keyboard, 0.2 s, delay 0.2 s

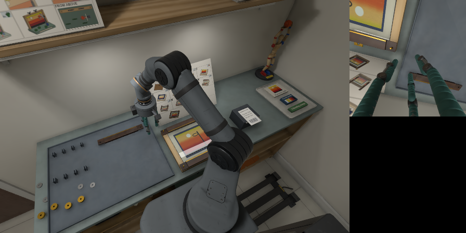R -135 739 541, 0 100 0, -8 0 -100, 60. Base. Head -26 50. Camera 824, 0 77 64, 100 0 0

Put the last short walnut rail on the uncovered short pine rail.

> a48 s3 e8
